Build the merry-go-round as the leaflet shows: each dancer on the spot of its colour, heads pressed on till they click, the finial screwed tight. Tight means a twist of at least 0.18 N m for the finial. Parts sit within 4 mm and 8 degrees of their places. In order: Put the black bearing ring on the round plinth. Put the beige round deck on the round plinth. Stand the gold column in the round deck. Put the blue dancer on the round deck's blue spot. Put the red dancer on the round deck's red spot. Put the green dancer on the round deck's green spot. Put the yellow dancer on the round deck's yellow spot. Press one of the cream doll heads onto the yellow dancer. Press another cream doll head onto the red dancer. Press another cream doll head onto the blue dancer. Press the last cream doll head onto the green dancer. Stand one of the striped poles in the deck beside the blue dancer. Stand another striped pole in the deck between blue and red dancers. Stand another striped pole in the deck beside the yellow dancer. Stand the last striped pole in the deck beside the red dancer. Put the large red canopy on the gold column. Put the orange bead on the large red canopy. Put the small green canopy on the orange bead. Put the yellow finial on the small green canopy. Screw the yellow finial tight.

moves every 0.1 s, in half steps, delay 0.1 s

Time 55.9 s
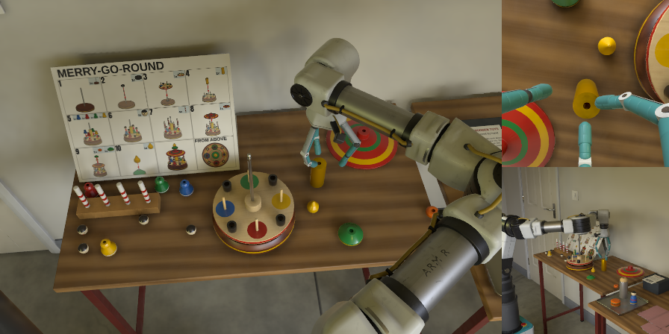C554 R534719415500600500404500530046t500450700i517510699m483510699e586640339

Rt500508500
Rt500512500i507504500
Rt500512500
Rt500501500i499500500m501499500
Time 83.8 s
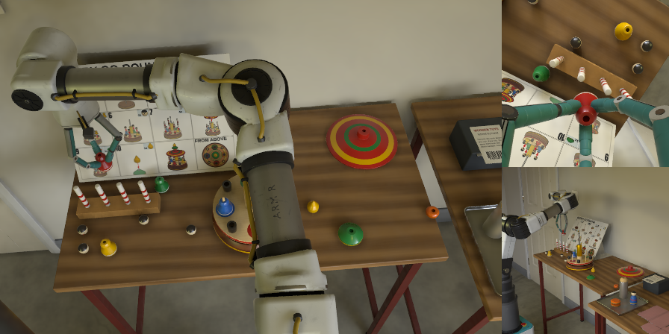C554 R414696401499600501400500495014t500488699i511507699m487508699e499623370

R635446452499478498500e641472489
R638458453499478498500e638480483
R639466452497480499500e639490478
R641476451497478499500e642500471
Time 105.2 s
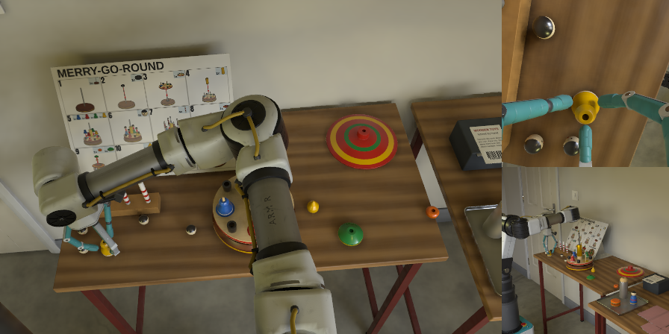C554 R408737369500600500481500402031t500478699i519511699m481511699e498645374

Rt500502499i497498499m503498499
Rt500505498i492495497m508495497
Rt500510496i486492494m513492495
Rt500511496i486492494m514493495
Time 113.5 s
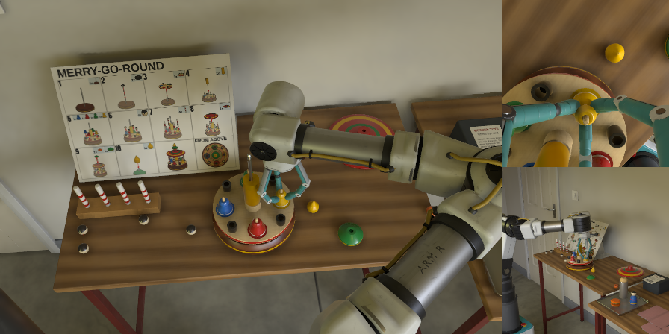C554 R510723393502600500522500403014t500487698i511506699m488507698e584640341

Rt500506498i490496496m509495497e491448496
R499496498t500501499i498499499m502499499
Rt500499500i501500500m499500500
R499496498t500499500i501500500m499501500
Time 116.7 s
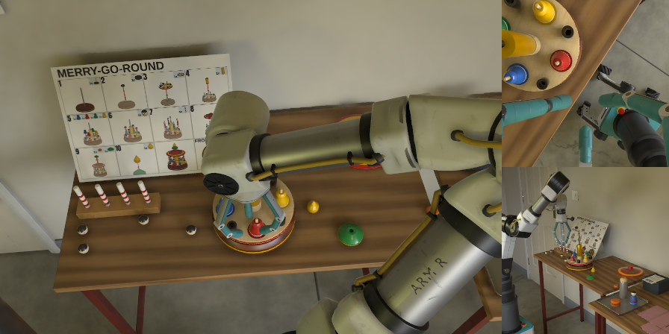C554 R494693357501600500512500401036t500475700i521512700m479512699e567584317

hold
R486492504t500501500m501500500e504510514
R472488512e502520534
R447498528e486534569
R423516543e468548602
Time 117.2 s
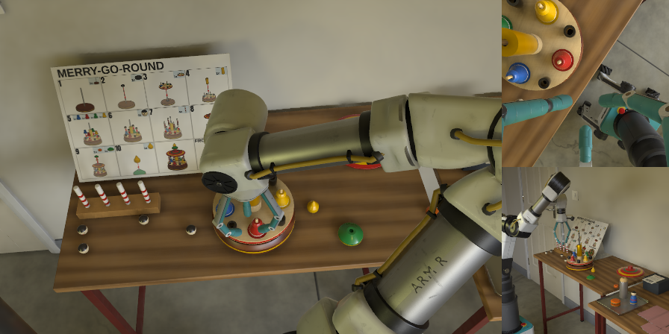C554 R493693358501600500513500401035t500476700i521512700m479512699e567584319

R401540553e450564629
R391560560e437576638
R389576561e423572627
R393588559502500503500e411560607
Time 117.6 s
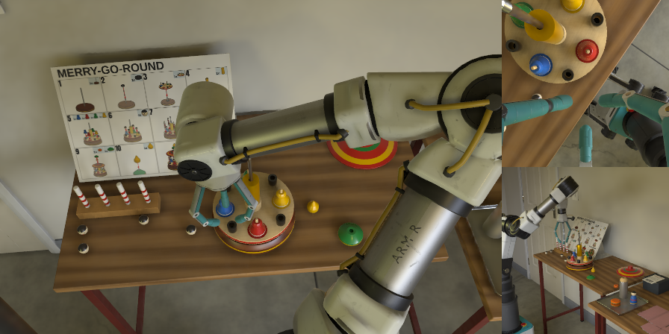C554 R480697366502600500513499401035t500476700i521512700m480512699e559592337

R400600555e406552591
R408610549e404552580
R424618540502502503500e413560572
R440620532e427560561
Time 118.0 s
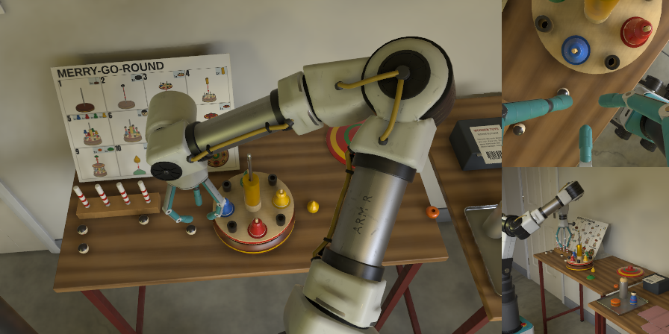C554 R464712375501600500512499401035t500476700i521512700m480512699e543601354

R460604520
R477582509e475556536
R489550502e496546524
Re506530513
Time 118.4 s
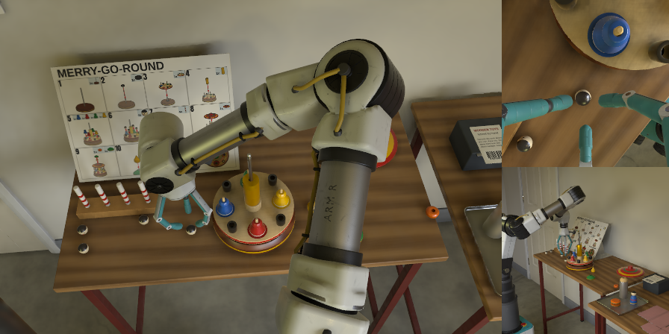C554 R457729380501600500512500401035t500476700i521512700m480512699e533609362

hold
R499500498
hold
hold
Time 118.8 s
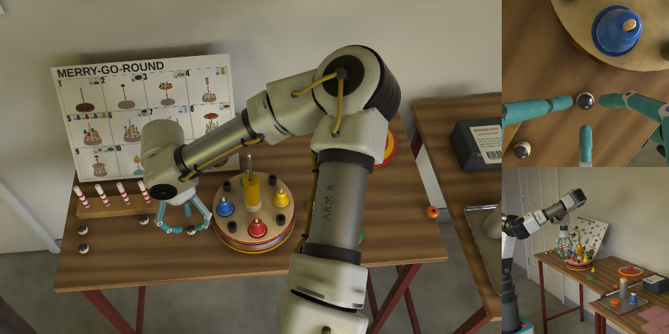C554 R456733380500600500512500401035t500476700i521512700m480512699e533612364

R500518500e506526510
R500534500e512552519
R500544500
R499540498
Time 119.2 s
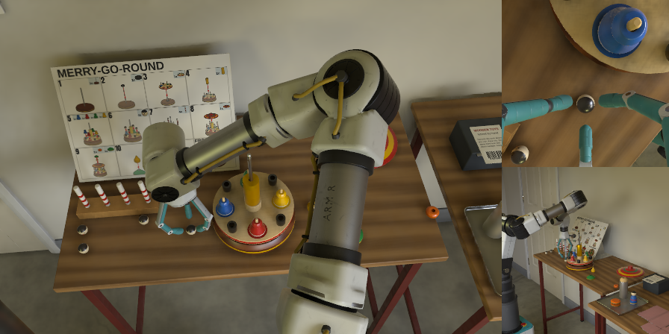C554 R456736380500600500512500401035t500476700i521512700m480512699e534615365

R499526498
hold
hold
hold
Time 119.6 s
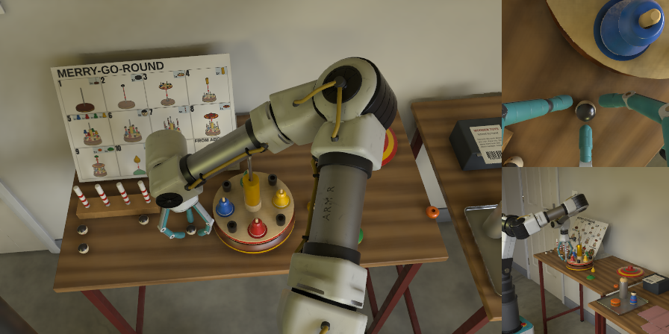C554 R456740381500600500512500401035t500476700i521512700m480512699e534620367

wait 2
Rt500506500i494497500m504497500
Rt500511500i490494500m509494500
Rt500504499i495497498m504497499
Rt500507497i490494496m510494497
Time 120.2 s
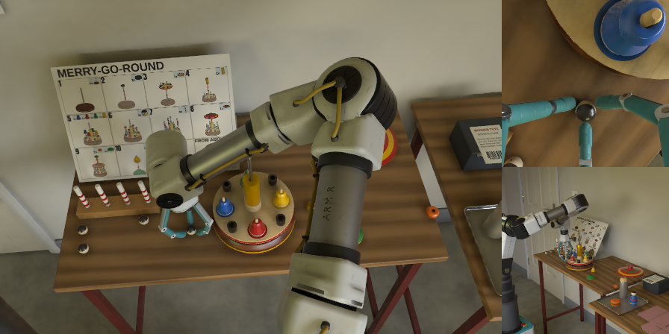C554 R456741381500600500512500401023t500483700i516509700m484509699e534621367

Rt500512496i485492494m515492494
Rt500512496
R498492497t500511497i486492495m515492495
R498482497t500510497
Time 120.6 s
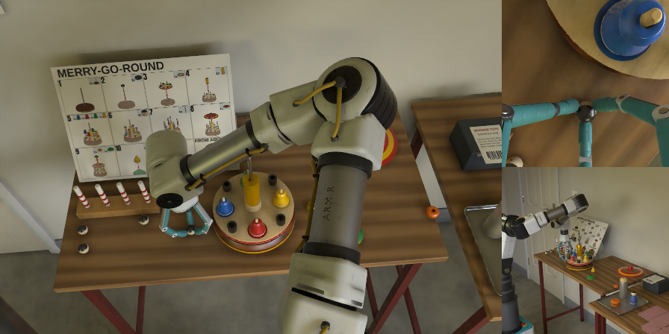C554 R456741381500600500512500401018t500486698i513508699m486508699e534621367

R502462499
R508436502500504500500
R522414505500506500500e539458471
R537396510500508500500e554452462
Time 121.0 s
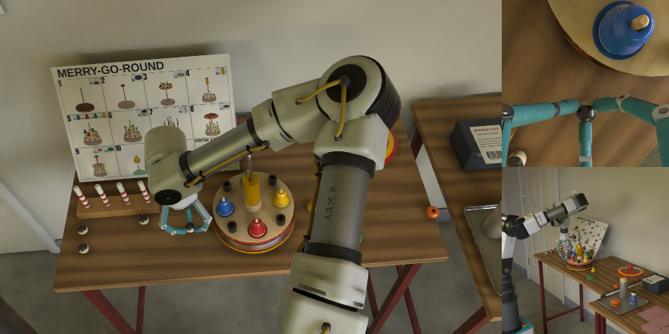C554 R457736381500600500511500401018t500486698i514508699m486508699e536618366

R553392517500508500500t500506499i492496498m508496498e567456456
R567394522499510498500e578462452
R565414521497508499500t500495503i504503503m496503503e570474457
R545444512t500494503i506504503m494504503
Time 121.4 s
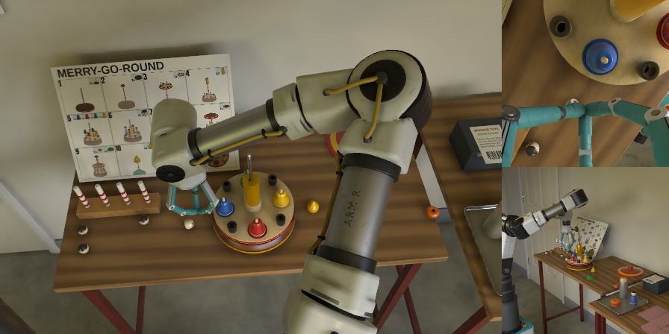C554 R464720383500600501507501400000t500494697i505502696m495502697e545611359

Rt500495502
hold
hold
hold
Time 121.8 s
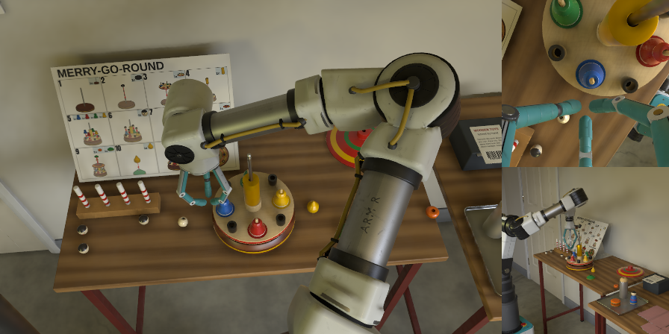C554 R470714385499600499505499400011t500488700i510506699m490506700e551609355

hold
hold
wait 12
R487496494503492493500
R476496491504484488500
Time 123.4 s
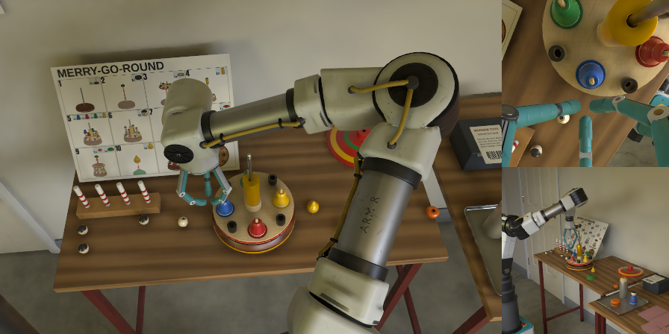C554 R470714385500600499505499400011t500488700i510506699m490506700e551609355

R460502489509474480500
R451514485511468477500
R447524483515464474500
R449532482515462474500e393492524
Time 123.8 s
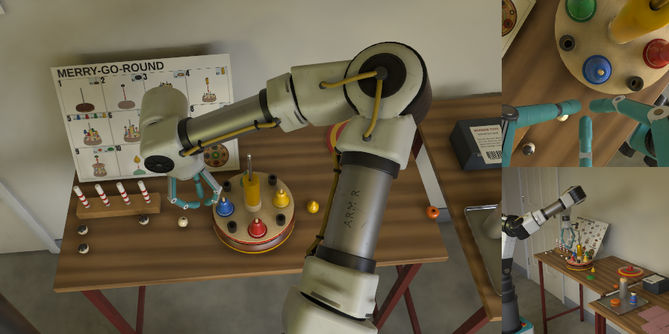C554 R465715384510599504518503402011t500488700i510506699m490506700e541607358

R452536483517462473500e393496521
R456540485518462475500e392496515
R460544485520462476500e398504513
R465548484521462477500e401510511
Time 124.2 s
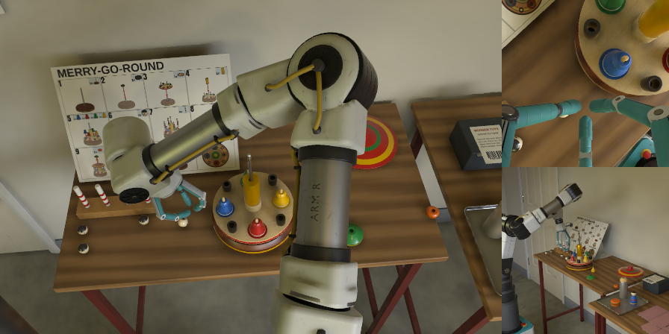C554 R458720383522596516539507408011t500488700i510506699m490506700e524605362

R470550486524462478500e405514509
R474552485522462479500
R480550486523464481500
R488546488521468485500
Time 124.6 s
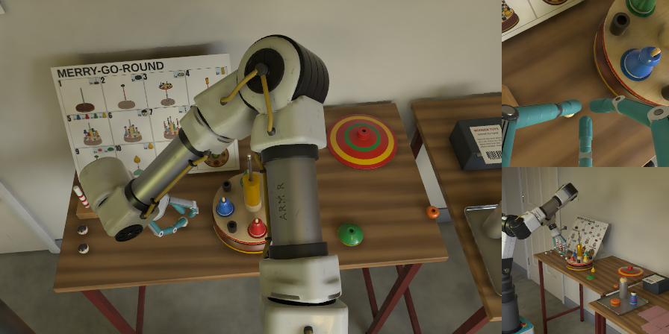C554 R454728382529590532558511419011t500488700i510506699m490506700e508606364

R492532491515478491500
R497516495
R498506497
hold
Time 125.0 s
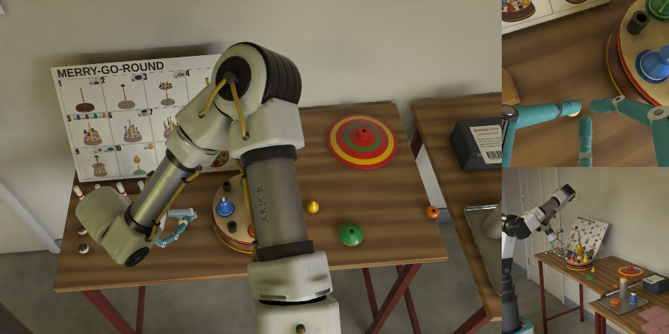C554 R453733382529586543567514427011t500488700i510506699m490506700e499609364

hold
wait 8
Rt500497499i495497499m506496499
Rt500496500
Rt500495500i495497499m506496498
